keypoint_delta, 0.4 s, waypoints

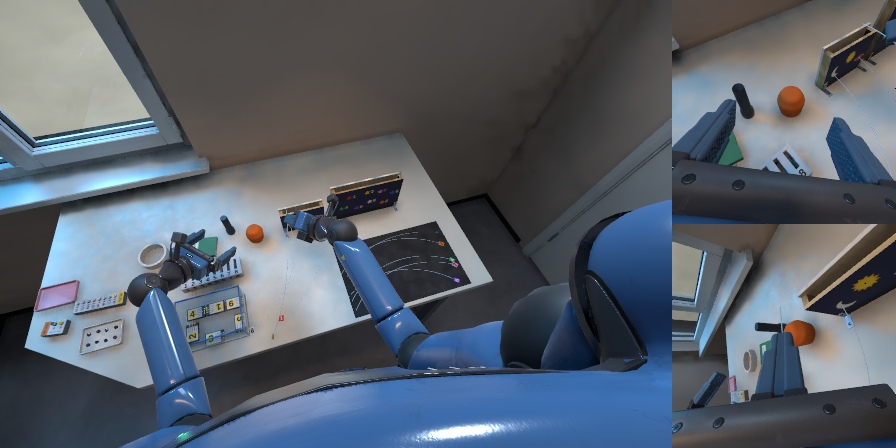R -137 721 484, -68 50 53, 65 75 13, 0. L -338 725 404, 30 51 80, 88 17 -44, 94. Base. Head -16 57. Camera 893, 0 84 54, 100 0 0

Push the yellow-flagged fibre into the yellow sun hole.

R537539507515518504519513506 L500500500500500500500500499 B500500500 E501500
